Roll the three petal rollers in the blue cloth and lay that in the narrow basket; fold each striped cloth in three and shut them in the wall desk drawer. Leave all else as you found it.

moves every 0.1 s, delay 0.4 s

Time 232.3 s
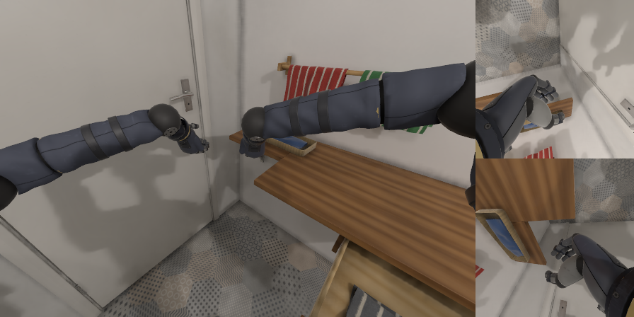C532 R516566387502509600500600491036t515521624i521573625m504572625r488573622l473575609e573511299 L464566393520508598501400508035t515479624i521428625m504428625r488427622l473425610e399546301 E500533

R501499499 L501499500 B505500429
R502499499 B506500425
L501500500 B506500423
B506500424
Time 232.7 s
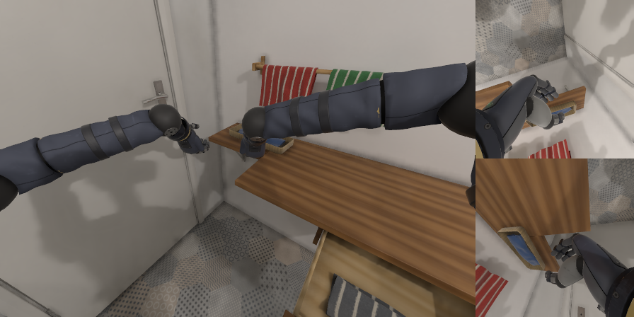C532 R517566387502509600500600491036t515521624i521573625m504572625r488573622l473575609e574511297 L464566393520509598501400509035t515479624i521428625m504428625r488427622l473425610e400546302 E500533

B506500428
B506500433
B505500441
R499500500 B504500451
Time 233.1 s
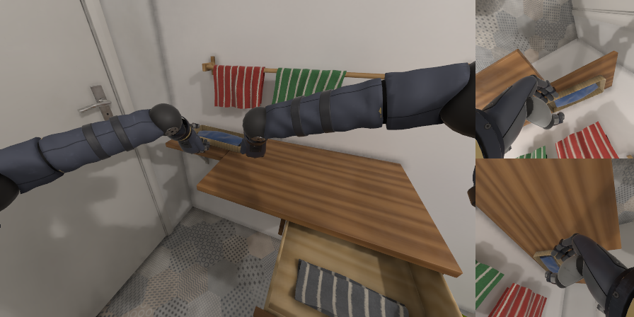C532 R517566387502509600500600491036t515521624i521573625m504572625r488573622l473575609e572511299 L464566393520509598501400509035t515479624i521428625m504428625r488427622l473425610e398546299 E500533

L499500499 B503500463
R498499499 L498500499 B502500475
L497500499 B501500488
R497500500
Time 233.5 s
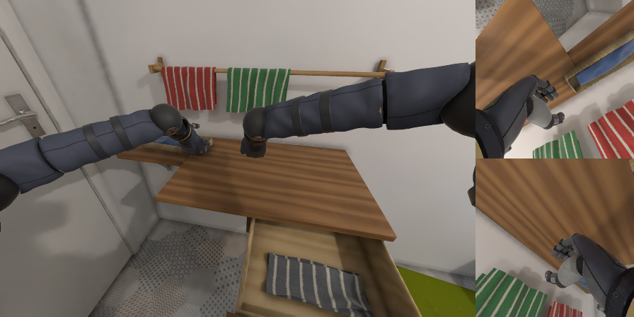C532 R517566387502509600500600491036t515521624i521573625m504572625r488573622l473575609e574511298 L464566393520509598502400509035t515479624i521428625m504428625r488427622l473425610e399546301 E500533

R498500500
hold
L500500500
hold
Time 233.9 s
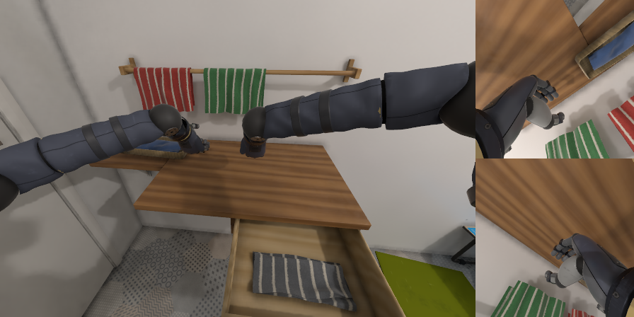C532 R516566387502509600500600491036t515521624i521573625m504572625r488573622l473575609e572511299 L464566393520509598502400508035t515479624i521428625m504428625r488427622l473425610e397546299 E500533

hold
R500500505504500500500 L500500505504500499500
R501501511508500500500e501509506 L501501511508500498500
R502502517513500500500e503517510 L502503517512500498500
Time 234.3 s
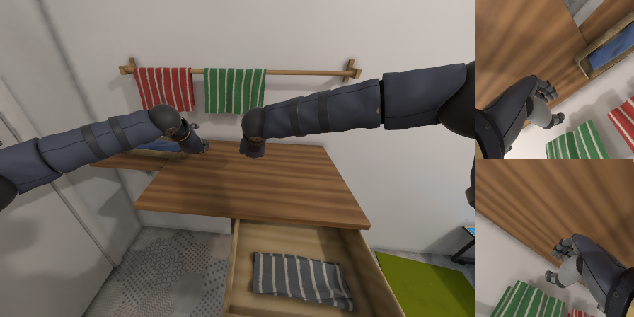C532 R516566387502509600500600491036t515521624i521573625m504572625r488573622l473575609e572511299 L464566393520509598501400508035t515479624i521428625m504428625r488427622l473425610e397546299 E500533

R503502521516500500500e500518511 L503503521516500497500
R502503522517500499500e497517510 L503503522517500497500
R501502521517500499500e498522512 L502502521517500497500
R501502522518500500500e501528513 L502502522517500496500
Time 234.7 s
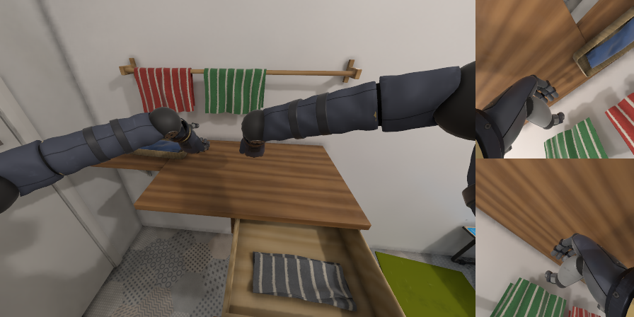C532 R517566390502501600500600499036t515521624i521573625m504572625r488573622l473575609e572515302 L464566396520500598500400500035t515479624i521428625m504428625r488427622l473425610e398549300 E500533

R502502523518499500500e499529513 L503502523517500496500
R502502523517499499500e498531512 L503503523517500497500
R502501523517500499500e498535512 L502502523518500497500
R502502523518500500500e497538511 L503502523518500496500
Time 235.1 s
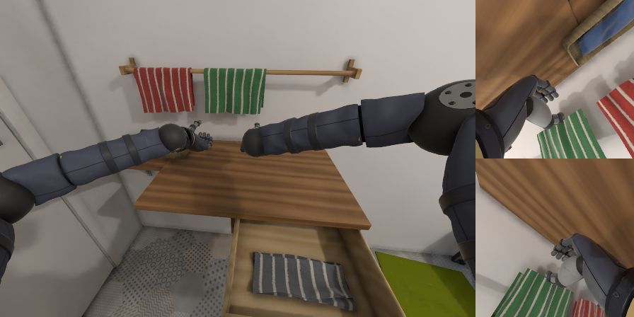C532 R517566400503476597501597524036t515521624i521573625m504572625r488573622l473575609e571524307 L465566406519476595495403476035t515479624i521428625m504428625r488427622l473425610e400557302 E500533

R502502522518499500500e495540510 L503502523517500496500
R501502521516499499500e494539507 L502502521516500497500
R502501519514500499500e491534505 L502502518514499497500
R502501514511500499500 L501501514511499498500
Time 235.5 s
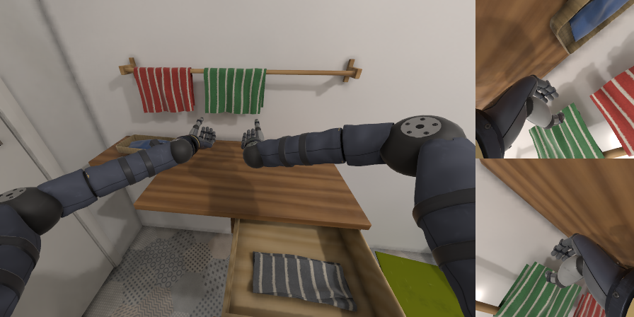C532 R518566410502452588501588548036t515521624i521573625m504572625r488573622l473575609e570539312 L466566415517451586491413452035t515479624i521428625m504428625r488427622l473425610e407570305 E500533

R501501510508500500500 L501501510508500499500
R501500505504500500500 L500501505504500499500
hold
hold
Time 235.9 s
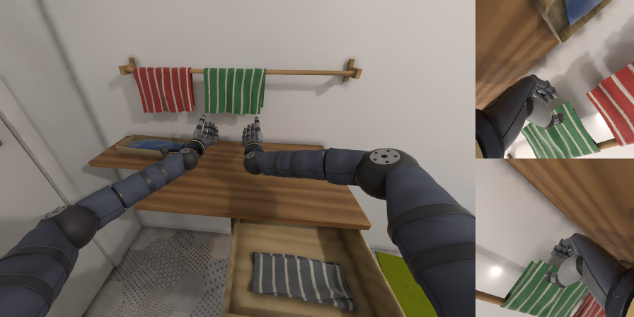C532 R519565418502433574501574567036t515521624i521573625m504572625r488573622l473575609e566553314 L467566424514433573487426434035t515479624i521428625m504428625r488427622l473425610e418582306 E500533

hold
hold
hold
R500495503501500500500 L500496503501500500500
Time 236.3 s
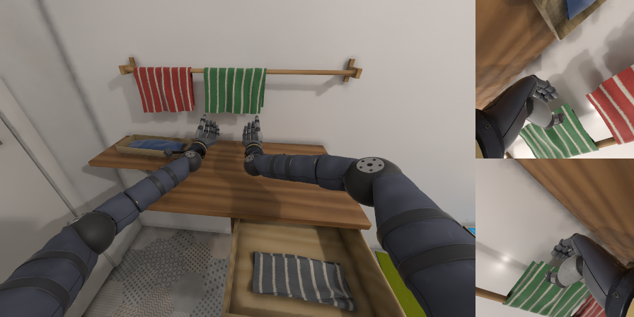C532 R519566420502429571502571571036t515521624i521573625m504572625r488573622l473575609e565554314 L467566426514429570486429431035t515479624i521428625m504428625r488427622l473425610e421585306 E500533

R500491506503500500500 L501491505502500500500
R500488510504500500500 L502488508503500499500
R500486512504500500500 L502486510504500499500
R500485512503500500500 L502487510504500499500
R500486510503500500500 L502487508503500499500
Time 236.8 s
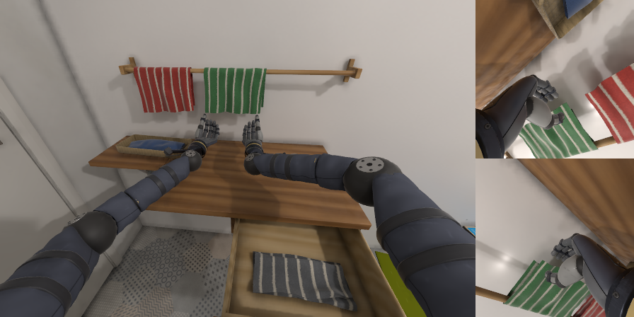C532 R519563421502428569502570572036t515521624i521573625m504572625r488573622l473575609e564554315 L467565427514428569486430430035t515479624i521428625m504428625r488427622l473425610e422584307 E500533

R500489508503500500500 L501490506502500500500
R500492506 L501493505502500500500
L500497503
hold
